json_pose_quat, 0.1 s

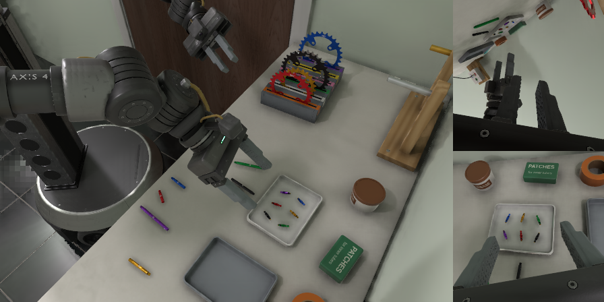R 590 -581 100, 64 -31 -70, -44 -90 -1, 77. L 564 -289 142, 41 -89 -17, 69 19 70, 20. Camera 527 -906 594, 3 63 -78, 100 -8 -3
{"right": {"position": [0.590, -0.581, 0.100], "rotation": [0.083, 0.898, -0.209, 0.377], "gripper": 0.077}, "left": {"position": [0.564, -0.289, 0.142], "rotation": [0.633, 0.628, 0.438, -0.112], "gripper": 0.020}}

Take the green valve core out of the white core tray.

{"right": {"position": [0.608, -0.608, 0.069], "rotation": [0.071, 0.888, -0.148, 0.430], "gripper": 0.037}, "left": {"position": [0.565, -0.289, 0.142]}}
